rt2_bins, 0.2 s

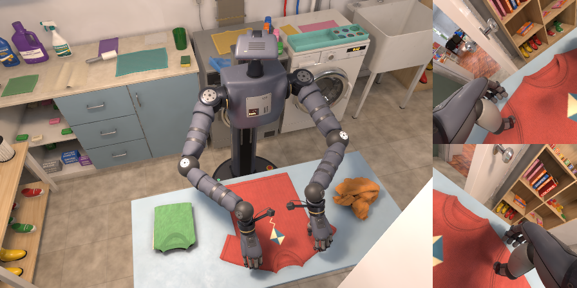R 705 -202 37, -1 0 -100, 100 -1 -1, 48, tips 15 16 124, 21 78 125, 4 80 125, -12 79 122, -27 81 109. L 707 46 51, 0 0 -100, -100 1 0, 45, tips 15 -20 124, 21 -78 126, 4 -81 125, -12 -79 122, -28 -81 109. Base. Camera 1116 -384 1237, -65 11 -75, 23 97 -6

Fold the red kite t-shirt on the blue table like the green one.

0 129 129 124 128 128 128 140 128 129 128 128 126 128 128 127 128 128 127 128 128 127 128 129 128 117 128 128 128 138 128 130 128 128 128 128 128 128 128 128 129 128 128 129 128 128 128 128
